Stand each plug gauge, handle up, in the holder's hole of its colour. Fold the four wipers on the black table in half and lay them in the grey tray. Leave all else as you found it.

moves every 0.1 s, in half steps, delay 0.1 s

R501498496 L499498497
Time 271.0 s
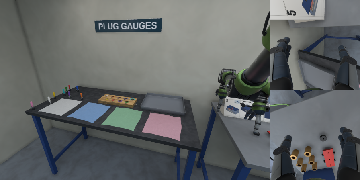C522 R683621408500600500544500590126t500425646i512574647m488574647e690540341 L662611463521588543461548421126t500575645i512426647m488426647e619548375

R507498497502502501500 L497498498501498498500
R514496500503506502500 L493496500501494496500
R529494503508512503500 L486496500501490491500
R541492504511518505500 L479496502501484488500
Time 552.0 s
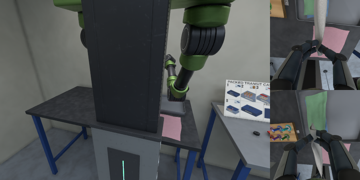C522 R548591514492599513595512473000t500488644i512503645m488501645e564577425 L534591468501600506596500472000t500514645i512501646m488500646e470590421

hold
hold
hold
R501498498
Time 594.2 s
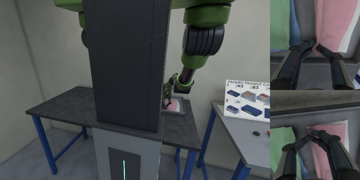C522 R583635536509597520596497471000t500484644i512500645m488497645e575568436 L568634490511598514595494471000t500509646i512495647m488495647e481586429

R522460491498502492500 L521462492498502494500
R526458490497502490500 L522458491498500492500
R530460487497502488500 L524458491498500492500
R530460487497502488500 L524460491498502492500
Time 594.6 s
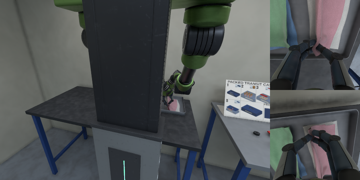C522 R588628535514597519595492470000t500484644i512500645m488497645e576569435 L572628489515598513595490470000t500509646i512495647m488495647e483585429

R532460488497504488500 L524460491498502492500
R534462488497504488500 L524462491498502492500
R534464488497504488500 L524464491498502492500
R536466487497502490500 L526468490498502492500
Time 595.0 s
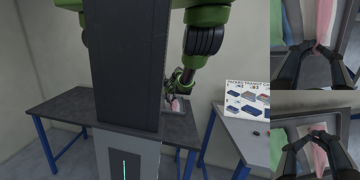C522 R594621533521596517593485468000t500484644i512500645m488497645e577569434 L577621487519597511594485469000t500509646i512495647m488495647e485584430

R537468485498500492500 L526470490
R539470484498500494500 L528472490498500494500
R539472484498502494500 L528472490498500494500
R537474485 L526474488
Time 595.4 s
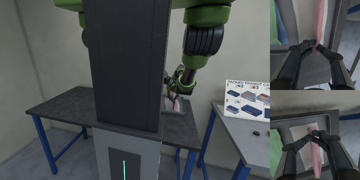C522 R601616531526595515593480468000t500484644i512500645m488497645e578569434 L582616486523597510593481469000t500509646i512495647m488495647e487583432

R534474488 L522474491
R526478490499500498500 L519478492
R522480491 L515482494
R516486491 L510486493
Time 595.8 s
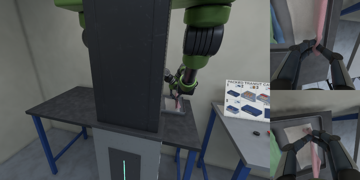C522 R607612529527595515592479467000t500484644i512500645m488497645e581569434 L587612485524597510593480469000t500509646i512495647m488495647e490582432

R510488493 L507488496
hold
hold
hold
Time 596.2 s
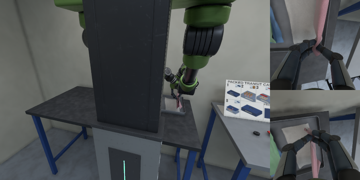C522 R609610528527595514592478467000t500484644i512500645m488497645e582569433 L588610484524597510593480469000t500509646i512495647m488495647e492581433

hold
hold
hold
hold
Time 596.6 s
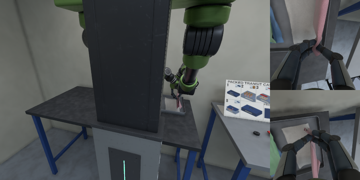C522 R609610528528595514592478467000t500484644i512500645m488497645e582568433 L588610484524597510593480469000t500509646i512495647m488495647e492581433

L496498499
hold
hold
hold
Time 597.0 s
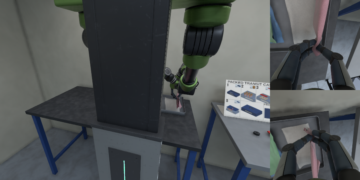C522 R609611528528595514592478467000t500484644i512500645m488497645e582568433 L588610484524597510593480469000t500509646i512495647m488495647e492581433

hold
R503500497 L499500496
R507502494 L499504496
R512506492 L501510498
R514508490 L501514498
R517512489 L501518498
